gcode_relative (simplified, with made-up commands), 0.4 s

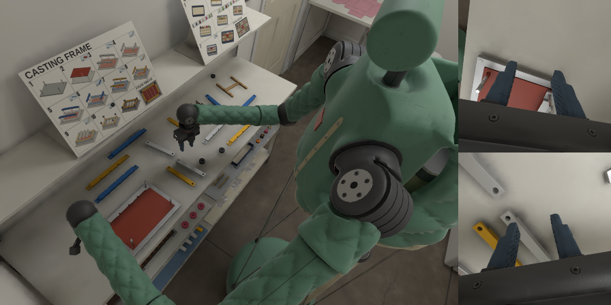R 599 -277 901, 0 1 -100, -67 -74 0, 41. L 791 251 935, 0 0 -100, 96 -28 0, 46. Base. Camera 389 625 2027, 1 -63 -78, -98 -15 12

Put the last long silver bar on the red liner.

T1 G91 G1 X-52.3 Y-97.0 Z-16.8 A-0.3 B-0.1 C-32.6 S43.9
T2 G91 G1 X0.1 Y-0.3 Z0.0
